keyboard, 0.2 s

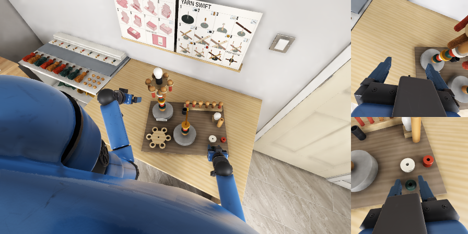R 223 837 313, 7 70 71, 100 0 -9, 46. L -251 662 542, 15 77 62, 97 0 -24, 94. Base. Camera 874, 0 85 53, 100 0 0

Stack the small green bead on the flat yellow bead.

R> f5 w1
